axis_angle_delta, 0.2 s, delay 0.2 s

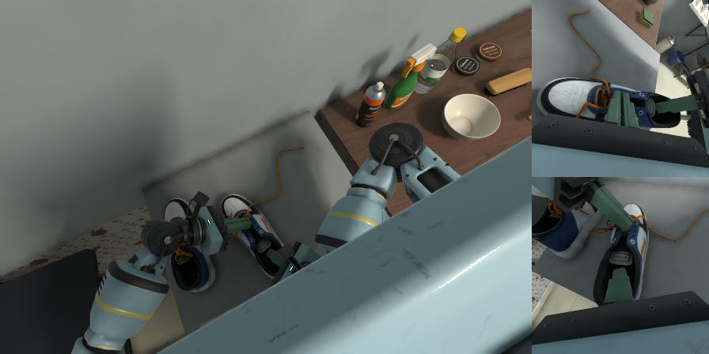R 362 -8 89, 65 25 -72, 35 -93 0, 0. L 467 3 96, -25 -72 -64, -94 2 34, 2. Base. Camera 307 -37 744, 33 -11 -94, -59 -80 -11

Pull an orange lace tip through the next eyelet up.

right position: 0.0 0.0 0.0
left position: -0.5 0.0 0.1; rotation: 0.71 0.43 -0.56 0.2; gripper: 0.0
base: 0.0 0.0 0.0
